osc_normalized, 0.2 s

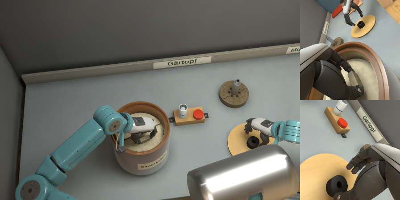R 453 -237 69, 0 0 -100, 91 42 0, 55, tips 15 12 124, 21 82 126, 4 82 125. L 459 176 176, 2 0 -100, -32 95 -1, 18, tips 17 -24 124, 17 -68 126, 6 -45 63. Base. Camera -90 213 1267, 54 -6 -84, -14 -99 -2

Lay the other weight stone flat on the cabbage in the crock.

[0.000, 0.000, -0.031, 0.000, 0.000, 0.000, -0.15, 0.000, 0.007, 0.000, 0.000, 0.000, 0.000, 0.000, 0.000, 0.000, 0.000, 0.000, -0.006, 0.000, 0.000, 0.000, 0.95, -0.008, 0.040, 0.018, -0.006, -0.039, 0.019, 0.000, 0.000, 0.000, 0.000, 0.000, 0.000]
